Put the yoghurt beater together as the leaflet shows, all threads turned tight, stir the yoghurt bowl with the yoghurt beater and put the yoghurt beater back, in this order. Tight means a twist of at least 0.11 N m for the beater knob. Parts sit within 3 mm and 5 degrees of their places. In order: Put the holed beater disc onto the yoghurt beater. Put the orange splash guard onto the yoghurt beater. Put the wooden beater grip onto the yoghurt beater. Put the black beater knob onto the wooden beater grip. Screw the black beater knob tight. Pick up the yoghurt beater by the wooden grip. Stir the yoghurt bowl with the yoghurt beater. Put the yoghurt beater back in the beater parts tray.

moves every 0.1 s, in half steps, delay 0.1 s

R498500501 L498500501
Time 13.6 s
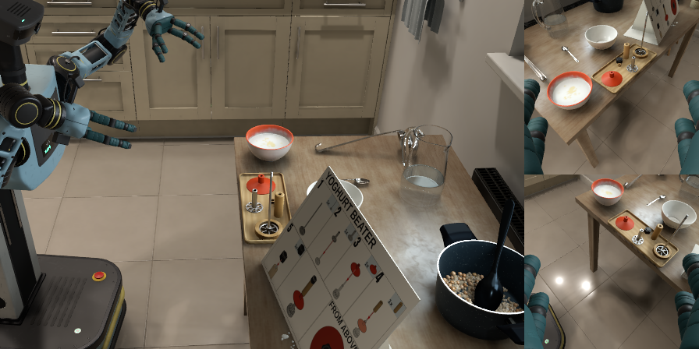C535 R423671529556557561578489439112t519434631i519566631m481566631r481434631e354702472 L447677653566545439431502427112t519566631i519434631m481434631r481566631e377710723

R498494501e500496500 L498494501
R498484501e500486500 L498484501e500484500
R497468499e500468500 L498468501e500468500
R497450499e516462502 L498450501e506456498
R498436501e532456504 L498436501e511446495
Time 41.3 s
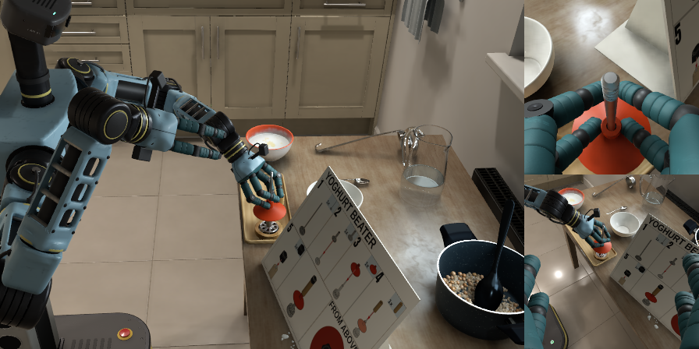C535 R472642475546557569587489452112t519434631i519566631m481566631r481434631e412672409 L515729547565565461449501414007t519513630i519490629m481485631r481515630e435704630

hold
Lt500502500m500497500r500503500
hold
hold
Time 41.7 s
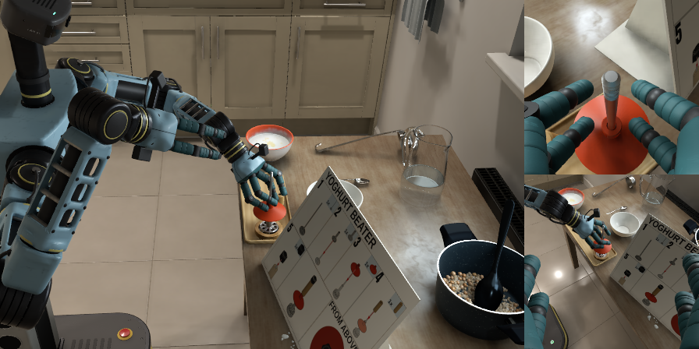C535 R472642475546557569587489452112t519434631i519566631m481566631r481434631e412672409 L515729547565565461449501414030t519523631i519477631m481477631r481524631e435704630

hold
L490496507499504498500
L481494512499508498500
L466490527497518499500
L457488542497528499500
L457490562497538499500
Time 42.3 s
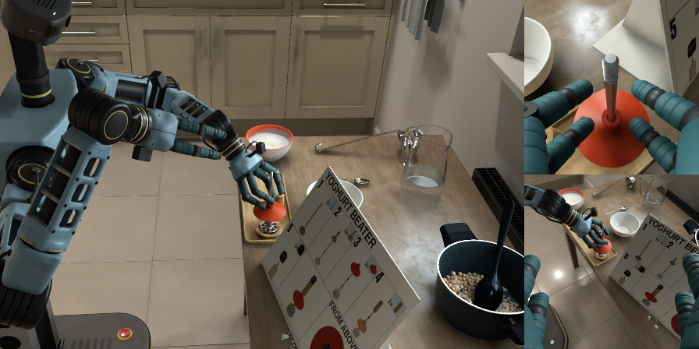C535 R472642475546557569587489452112t519434631i519566631m481566631r481434631e412672409 L512728548564565458445501417030t519523631i519477631m481477631r481524631e433704633

L463494577497544499500t500503500i500497500m500497500r500502500
L478498586497544499500
L493500586497544499500t500502500m500498500
L511502576497540499500
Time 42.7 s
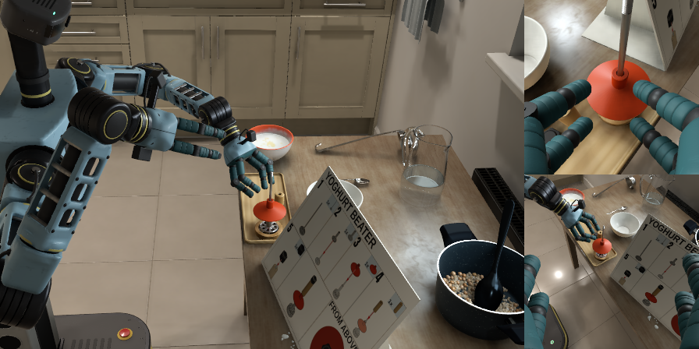C535 R472642475546557569587489452112t519434631i519566631m481566631r481434631e412672409 L506728560553564444427500431034t519526631i519475631m481475631r481525631e424699645

L526502561496538500500
L541504546496536500500
L551504533497534499500
L547504519497528499500
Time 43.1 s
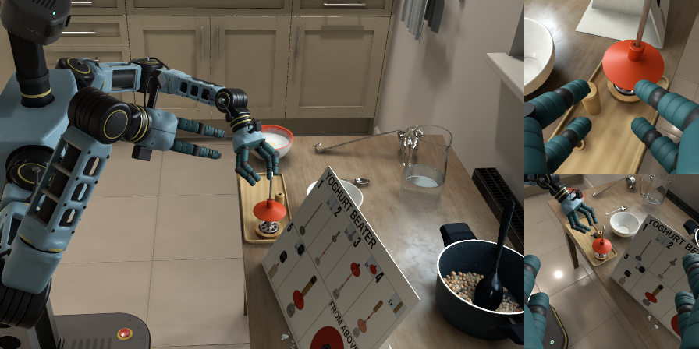C535 R472642476546557569587489452112t519434631i519566631m481566631r481434631e412672409 L509728571539563433414499449036t519526631i519474631m481474631r481526631e422698647

L535502511499520498500
L519500505
hold
hold
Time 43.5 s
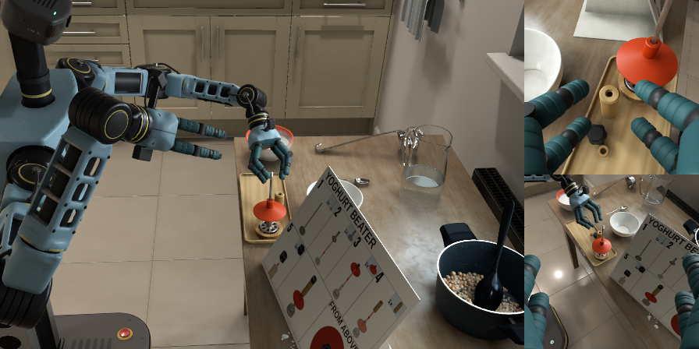C535 R472642475546557568587489451112t519434631i519566631m481566631r481434631e412672409 L516729573529562427407499462036t519526631i519474631m481474631r481526631e428699641

hold
L498500501500500500500
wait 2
L500504496
L504510485499500498500
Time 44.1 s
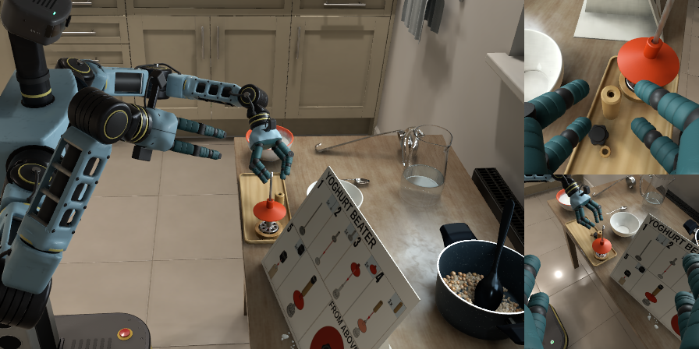C535 R472642475546557569587489452112t519434631i519566631m481566631r481434631e412672409 L516729573529562427407499462036t519526631i519474631m481474631r481526631e429699641

L508522473
L512530462
L512532462
L511528465
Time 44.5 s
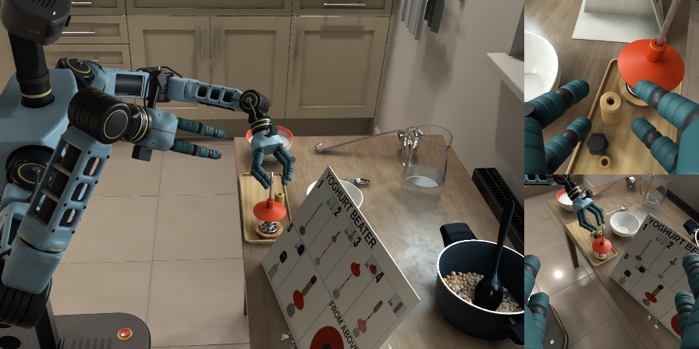C535 R472642475546557568587489452112t519434631i519566631m481566631r481434631e412672409 L518732569529562427407500462036t519526631i519474631m481474631r481526631e430701638

L510524472
L506518478
L503512486
hold
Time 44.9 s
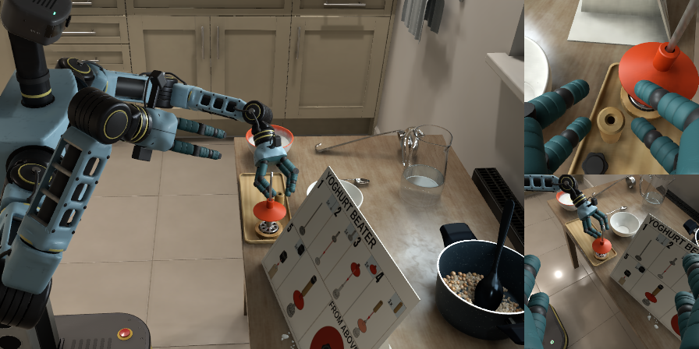C535 R472642475546557568587489452112t519434631i519566631m481566631r481434631e412672409 L520737564529562427407500463036t519526631i519474631m481474631r481526631e433703634

hold
L498498501t500495500i500504500m500506500r500495500
hold
Lt500495500i500504500r500495500
